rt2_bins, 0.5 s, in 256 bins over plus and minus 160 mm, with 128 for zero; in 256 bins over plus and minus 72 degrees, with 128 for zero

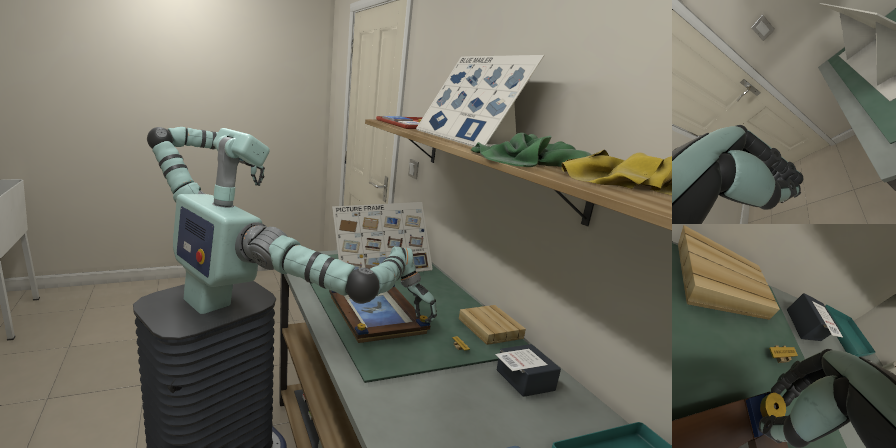R 468 -526 898, 0 0 -100, 15 -99 0, 21, tips 13 23 105, 20 57 105, 5 56 104. L 411 361 1156, 1 0 -100, -100 3 -1, 0, tips 12 -36 104, 20 -41 105, 6 -43 105. Base. Camera -618 -1248 1635, 65 69 -33, 74 -67 5

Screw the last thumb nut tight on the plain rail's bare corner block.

0 128 128 127 128 129 214 177 128 126 128 128 129 128 128 130 128 128 128 128 128 128 128 255 128 128 128 128 128 128 128 128 128 128 128 128
